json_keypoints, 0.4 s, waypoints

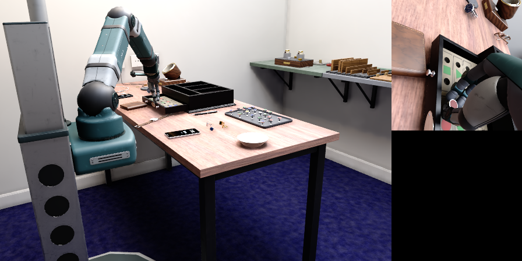R 418 579 48, 5 -7 -100, 44 90 -4, 10, tips 14 33 124, 22 59 125, 4 58 125. Base. Camera -80 -1011 419, 39 87 -31, 91 -42 -3
{"arm": {"points": [412.1, 587.2, 168.0, 411.8, 565.3, 49.1, 425.1, 592.1, 47.9], "thumb": [14.0, 33.5, 124.1], "index": [21.5, 58.7, 125.1], "middle": [3.6, 58.2, 125.5]}, "base": [0.0, 0.0, 0.000]}

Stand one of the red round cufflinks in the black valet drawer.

{"arm": {"points": [412.0, 587.4, 168.0, 410.3, 562.6, 49.2, 426.4, 595.0, 47.7], "thumb": [13.9, 30.0, 124.5], "index": [21.6, 61.9, 125.5], "middle": [3.6, 61.3, 125.6]}}
